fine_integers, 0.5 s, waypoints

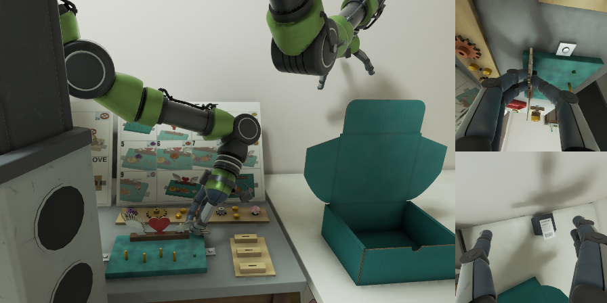R 729 -424 348, 56 -20 -81, 21 -91 37, 126, tips 0 -75 146, 12 74 147, -12 74 147. L 273 -115 48, -12 46 -88, -93 -36 -6, 0, tips 0 6 145, 12 -9 146, -12 -8 146. Base. Camera -356 -356 463, 91 24 -33, 27 -96 3
72948,-42351,34820,26945,4394,7803,12610,0,-7486,14559,1152,7364,14673,-1151,7364,14673,27251,-11453,4805,-22951,15537,5274,0,0,583,14454,1151,-927,14590,-1152,-786,14629,0,0,0

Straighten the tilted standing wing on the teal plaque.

72945,-42338,34828,26938,4398,7798,12610,0,-7483,14560,1151,7360,14675,-1151,7360,14675,27603,-12441,8309,-26334,15112,1504,0,0,-1134,13491,1151,283,14036,-1151,586,13998,7,3,2
